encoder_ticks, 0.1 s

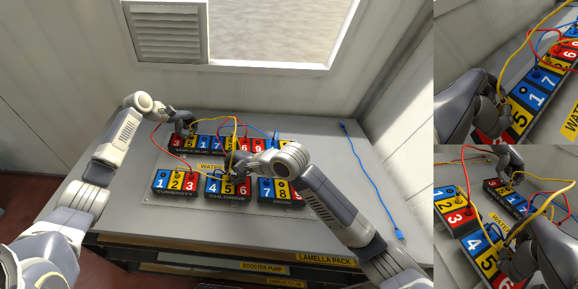R joints 38 42 -73 105 44 -69 28, 461 0 860, -12 31 -94, 88 46 4, 2, tips 20 34 107, 18 57 109, 6 45 63, -10 43 56, -22 42 50. L joints 28 56 -42 57 67 -71 -17, 638 153 860, -13 -34 -93, -88 47 -5, 2, tips 17 -35 107, 18 -58 109, 6 -45 63, -10 -43 56, -22 -42 50. Torso joints 526. Base. Camera 113 8 1386, 68 6 -73, 9 -100 0
2477,2523,1223,3239,2552,1262,2364,2,20,34,107,18,57,109,6,45,63,-10,43,56,-22,42,50,2372,2679,1568,2701,2806,1243,1858,2,17,-35,107,18,-58,109,6,-45,63,-10,-43,56,-22,-42,50,526,0,0,2048

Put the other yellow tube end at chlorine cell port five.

2483,2509,1213,3232,2542,1273,2356,0,22,62,86,26,29,86,6,45,63,-10,43,56,-21,42,50,2368,2674,1569,2691,2805,1251,1849,0,22,-62,86,26,-29,85,6,-45,63,-10,-43,56,-22,-42,50,525,0,0,2048
